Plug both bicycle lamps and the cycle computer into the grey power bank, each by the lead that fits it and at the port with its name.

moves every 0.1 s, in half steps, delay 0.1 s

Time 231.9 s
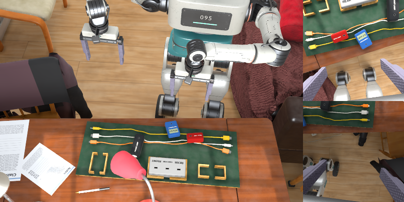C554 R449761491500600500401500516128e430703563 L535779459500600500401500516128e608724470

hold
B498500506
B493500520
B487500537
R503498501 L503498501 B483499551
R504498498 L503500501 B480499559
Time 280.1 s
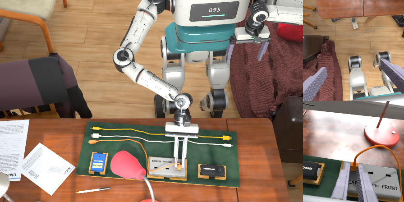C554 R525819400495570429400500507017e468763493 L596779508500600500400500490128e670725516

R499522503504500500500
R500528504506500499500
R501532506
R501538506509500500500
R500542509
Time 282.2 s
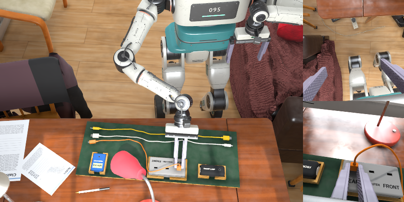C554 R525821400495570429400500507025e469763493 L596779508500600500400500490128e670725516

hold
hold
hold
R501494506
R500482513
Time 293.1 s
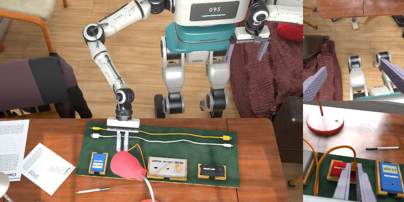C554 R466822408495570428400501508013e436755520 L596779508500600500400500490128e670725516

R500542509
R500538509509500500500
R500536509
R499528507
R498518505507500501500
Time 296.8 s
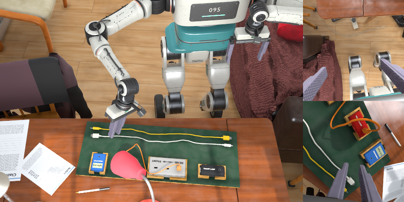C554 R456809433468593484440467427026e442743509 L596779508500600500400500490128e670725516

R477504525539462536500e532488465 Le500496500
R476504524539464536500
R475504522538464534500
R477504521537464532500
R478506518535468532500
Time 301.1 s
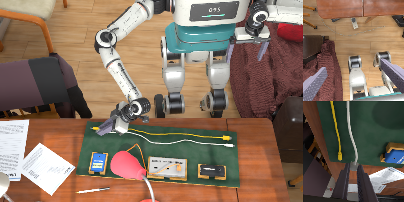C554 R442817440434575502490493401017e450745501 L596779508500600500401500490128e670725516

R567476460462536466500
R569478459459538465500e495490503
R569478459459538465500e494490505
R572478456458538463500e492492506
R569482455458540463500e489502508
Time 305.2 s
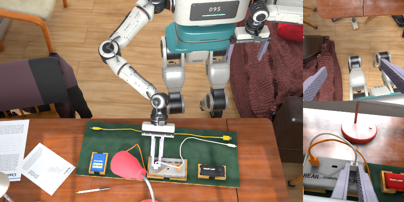C554 R501822402494569428400501509017e453762503 L596779508500600500400500490128e670725516

R500508504504500500500
R499500503503500501500
R499496503
R500492500500498500500
hold
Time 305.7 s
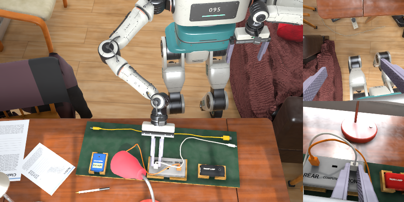C554 R501822402495570429400501508017e452761502 L596779508500600500401500490128e670725516

hold
hold
hold
R499496498
R499498498497502499510
R500498500498502501509
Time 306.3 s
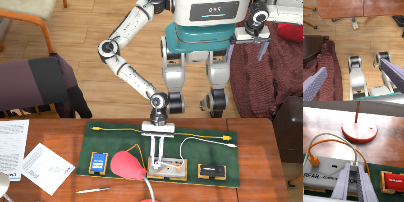C554 R501821402495570429400500508017e452761502 L596779508500600500400500490128e670725516

R498498501500500500500
hold
R500502504
R502496508
R500484513
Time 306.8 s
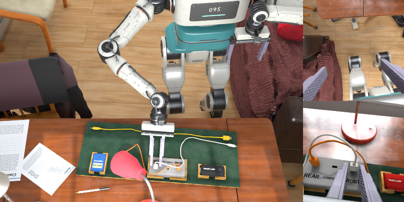C554 R501820403495570429400501508026e452761503 L596779508500600500400500490128e670725516

R503468523
R506458533502502499500
R515454537505508493500
R525458539510514485497
R541470535518522475500
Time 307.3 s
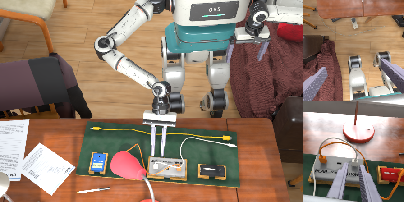C554 R505809411495573432401506514026e449757504 L596779508500600500400500490128e670725516

R554480530524530467500e532488470
R563488526528534463500
R568492523531536459496
R569496525531538456500
R571494524531540456500
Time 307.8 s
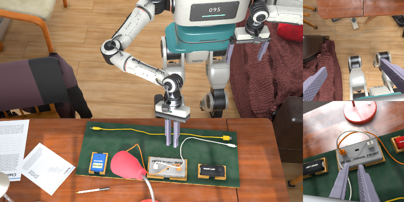C554 R520806418504587451415529545020e457756498 L596779508500600500401500490128e670725516

R573494523531538459500
R573496523531538459500e534506482
R573502523530538457500
R575504522529538456500
R575508522530538457500
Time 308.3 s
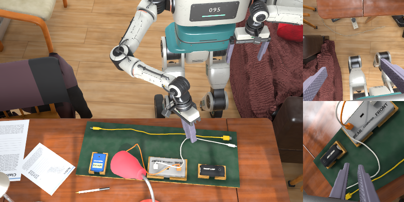C554 R542805426529592475458536583020e468760492 L596779508500600500400500490128e670725516

R574510520530538457500
R574512520530538457500
R572512517530538457500
R574510516528538458500
R569512516527536461500e507540514
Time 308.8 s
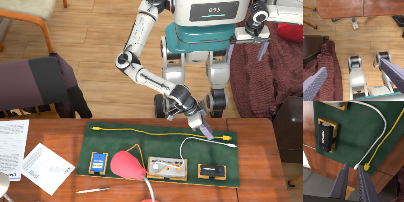C554 R560808430554582484499520598020e472768493 L596779508500600500400500490128e670725516

R560520511522528468500e509536513
R552530504517520476500e515534510
R543540500510512485500
R532546497503506494500
R525544496
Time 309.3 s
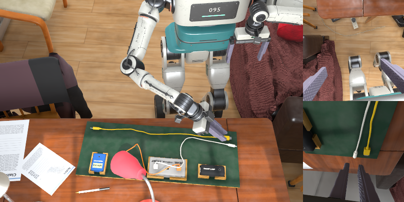C554 R575816432569571484522501598020e476778496 L596779508500600500401500490128e670725516

R519540497
R513528495500500500500
R507518496
R504508498
R500504500
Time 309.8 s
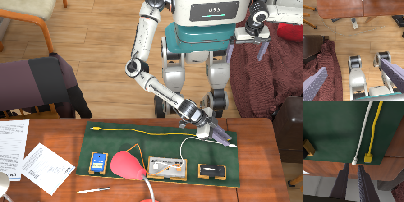C554 R579824431569571484522500598020e481782497 L596779508500600500401500490128e670725516

hold
hold
R504504500
R508508498500502500500
R512514498502502499500
R515518499502502499500
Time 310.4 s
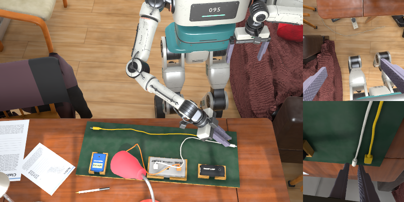C554 R580825431569571484523501597020e482782497 L596779508500600500400500490128e670725516

R517518498
R516518496
R514516497
R510510497
R505504497
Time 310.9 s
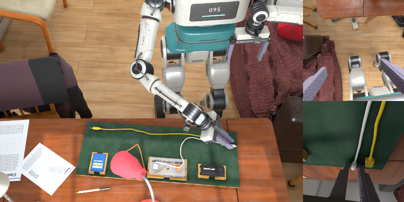C554 R584830431569571484523500597020e486784497 L596779508500600500401500490128e670725516

hold
R501500502
R500500500500500500479
hold
R500500500
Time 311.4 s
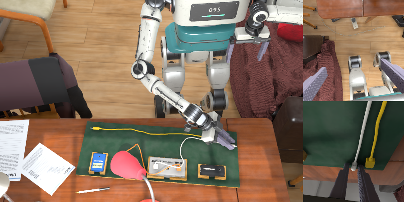C554 R585831430569571483524500597020e487784497 L596779508500600500400500490128e670725516

hold
hold
hold
R496490502
R492480502
R486464503
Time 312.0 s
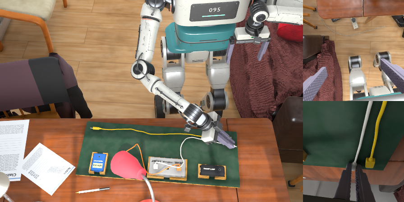C554 R584830430569571484524500597010e487784497 L596779508500600500400500490128e670725516

R479450504499498503500
R475446500495492507500
R477448494490486515500
R480458488483478524500
R484470482478470532500
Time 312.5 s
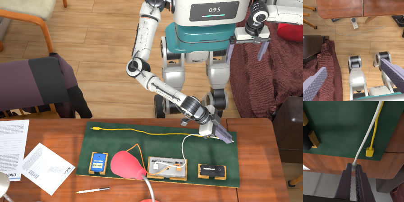C554 R578816430564575484516508598010e483775493 L596779508500600500401500490128e670725516

R485480476475466538500e533440469
R485484472472464542500e537438472
R484484470470462543500
R484484470469462541500
R485482467469462541500
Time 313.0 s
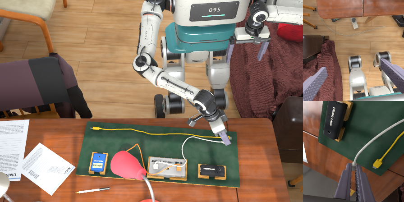C554 R574811423539590480475531592010e493761486 L596779508500600500400500490128e670725516

R485484467470462543500
R485486467470462543500
R487488466469462541500
R487490466469462541500
R489494465469462541500
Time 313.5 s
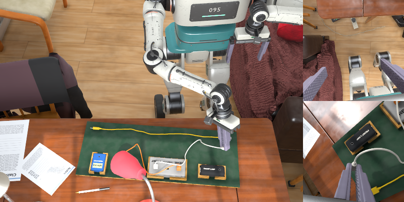C554 R570807414513592463432536564010e502752484 L596779508500600500400500490128e670725516

R489494465469462541500
R489492465469462541500e512484498
R489492465471462540500e506482499 Le499504498
R492494468473464539500
R492504472476470533500
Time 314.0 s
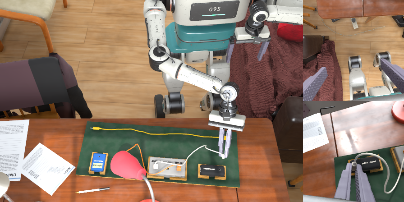C554 R568805405498581442406519529010e505748484 L596779508500600500401500490128e670725516

R495510478480476526500
R497528486487484518500
R500540491493492508500
R501544497497496504500
R500540500
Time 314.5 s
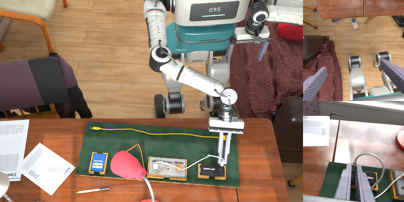C554 R566811399494570429400500508010e506753484 L596779508500600500401500490128e670725516

R501528502
R498518501
hold
hold
R500500500
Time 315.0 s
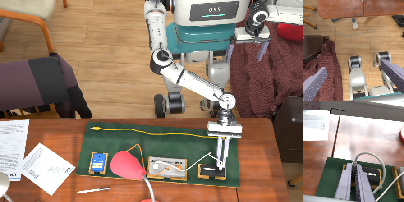C554 R566817400494570429400500508010e506755485 L596779508500600500400500490128e670725516

hold
R500502500
R501506502501500502500
R501510502502500504500
R501510502502500504500
R501510502
R500510500
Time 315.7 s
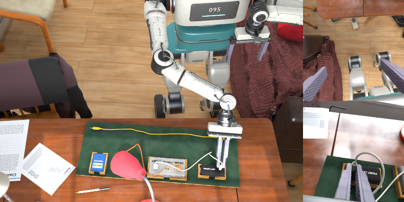C554 R566819400493571430400498508010e508756485 L596779508500600500401500490128e670725516

R500512500e506500499
R501516502
R501522502504500500500
R502528504506500499500
R501534506506500499500
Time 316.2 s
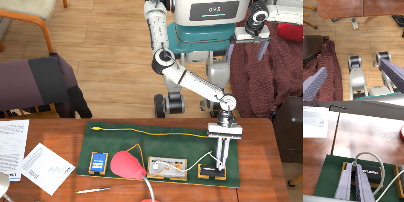C554 R567820400492570429400497508010e509756485 L596779508500600500400500490128e670725516

R501540506508500498500
R501544506511500499500
R500538509
R500536509
R501528506509498500500
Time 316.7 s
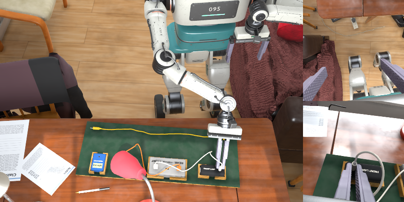C554 R567821400492570429400498509010e509757485 L596779508500600500400500490128e670725516

R500518504507498501500
R499510503
R501502502504500500500
R500498500502500499500
R500496500500500500500
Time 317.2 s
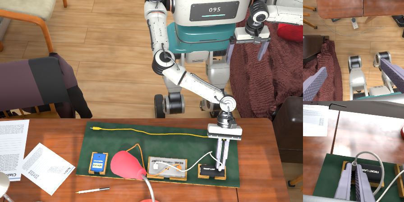C554 R567821400493571430400498508010e509757485 L596779508500600500401500490128e670725516

hold
hold
R502496499
hold
hold
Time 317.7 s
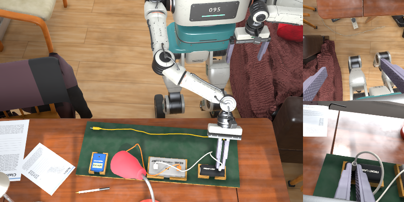C554 R567821400492571430400498508010e509757485 L596779508500600500400500490128e670725516

R500498500
R500500500500500500510
hold
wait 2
R498500501
R498494505
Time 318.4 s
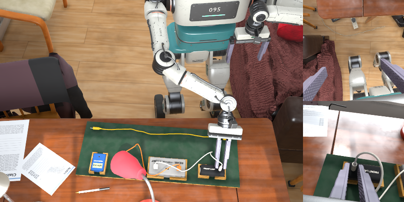C554 R567821400493571430400498508020e509757485 L596779508500600500400500490128e670725516

R502484512
R503468523e482476496
R503458532502500499503
R502456538505506493500
R502460542510514485500
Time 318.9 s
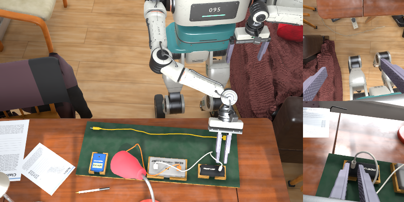C554 R567814405493571430400498508020e505753484 L596779508500600500400500490128e670725516

R497470542518522479500
R498484539525528471500
R496494536529532465500
R496498536531536461504e478502500
R496498536533538460500
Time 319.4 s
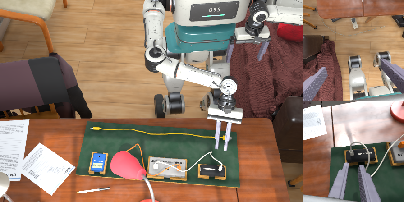C554 R567808416497584446406517531023e500751484 L596779508500600500401500490128e670725516

R497496533533536460500
R498500535533536460500
R498500535533536460500
R500502534533536460500
R502504533533538460500
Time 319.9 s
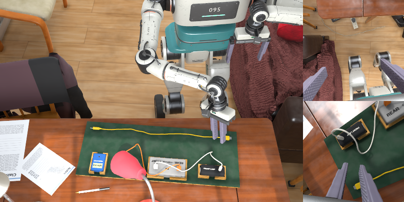C554 R566807425518594472434532568027e492755485 L596779508500600500400500490128e670725516

R502506533531538461500
R502508533531536461500e451534519
R501508531532536458500
R501506529532536458500
R501508529531534461500
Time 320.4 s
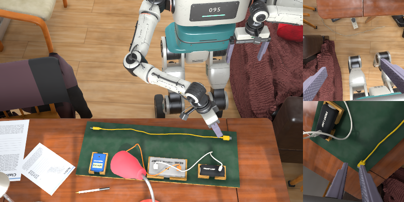C554 R566809435550586490480522595027e476767491 L596779508500600500400500490128e670726516

R504510525529532465500
R508518520524526472500
R512528514517520480500
R519538506510512488500
R523546501503504494500
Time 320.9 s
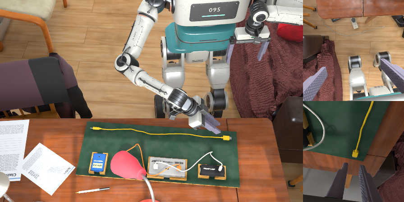C554 R568814441569572493508502600027e470778499 L596779508500600500401500490128e670725516

R522546500501500497500
R520540499
R512528498
R509518500
hold
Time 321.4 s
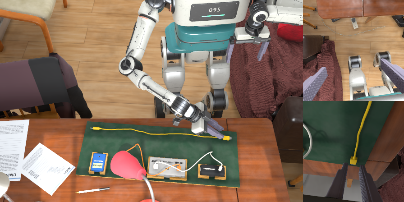C554 R573823441570571493509500600027e474782499 L596779508500600500401500490128e670725516

R502502499
hold
hold
R504502500
R508508498
R514514497502500499500
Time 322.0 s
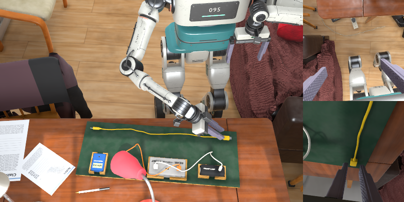C554 R574825440570571493509501600027e475783499 L596779508500600500400500490128e670725516

R517516498
R518518500
R518518500
R514514497
R510510497
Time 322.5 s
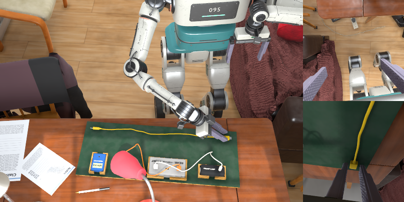C554 R579829440571571494509500600027e480784499 L596779508500600500400500490128e670725516

R506506499
hold
hold
R498500501500500500473
hold
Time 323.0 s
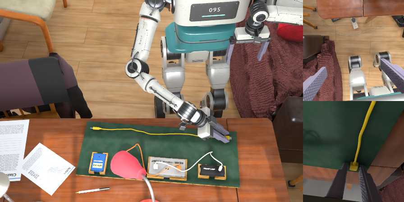C554 R580830440570571494509500600027e481785499 L596779508500600500400500490128e670725516

hold
hold
hold
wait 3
R497490499
R491478500
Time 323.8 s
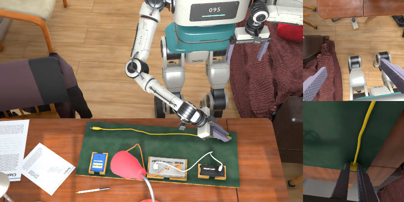C554 R580830440571571494509500600017e481785499 L596779508500600500400500490128e670725516

R482460500
R475450500499496503500e475470491
R465444494494490510500e476458485
R454446490487484518500
R444456480478476527500
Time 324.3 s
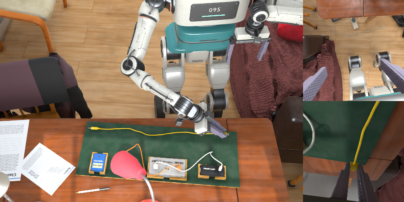C554 R573818439567574494504504600017e475776496 L596779508500600500401500490128e670725516

R438468472472468533500
R433474467469464539500
R431478464466462543500
R430478462464462544500
R429478460464462544500
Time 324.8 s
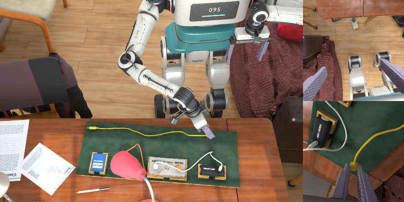C554 R557810431545589489472526592017e475765491 L596779508500600500401500490128e670725516

R429480460466462543500
R431484459465462541500
R433490458463462542500e479470502
R432492457464462544500
R433494458466462543500
